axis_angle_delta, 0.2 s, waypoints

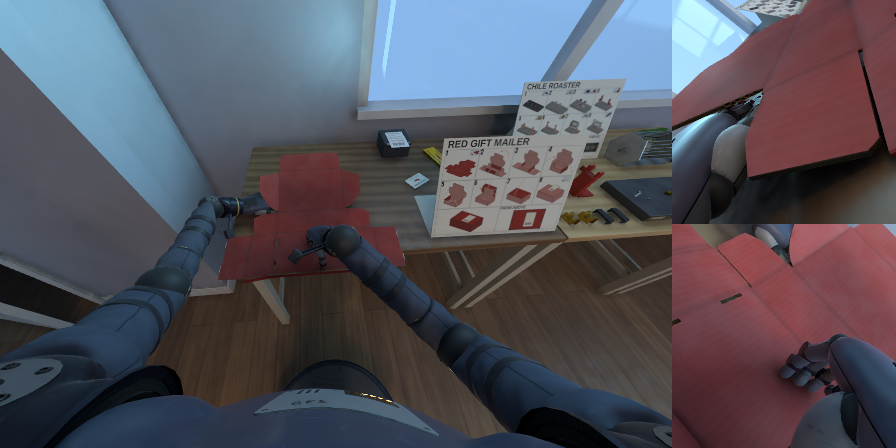R 466 95 817, -2 8 -100, 87 50 2, 75, tips 14 2 125, 21 91 126, 3 92 124, -12 93 121, -27 90 109. L 654 282 761, 38 -29 -88, -35 83 -42, 28, tips 55 -104 75, 26 -141 101, 4 -154 102, -17 -145 97, -40 -123 85. Base. Head 5 52. Camera 123 6 1405, 62 5 -79, 9 -100 0

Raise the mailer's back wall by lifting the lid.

right position: -0.5 0.1 -1.4; rotation: -0.32 0.91 0.26 2.1; gripper: 7.8; thumb: 0.1 0.0 0.0; index: 0.0 0.0 0.0; middle: 0.2 0.5 0.2; ring: 0.0 0.0 0.0; little: -0.1 0.3 -0.1
left position: 0.1 0.1 0.1; rotation: 0.01 1.00 0.03 0.6; gripper: 2.8; thumb: 0.0 0.0 0.0; index: 0.0 -0.2 -0.3; middle: 0.0 0.0 0.0; ring: 0.0 0.0 0.0; little: 0.0 0.0 0.0
base: 0.0 0.0 0.0
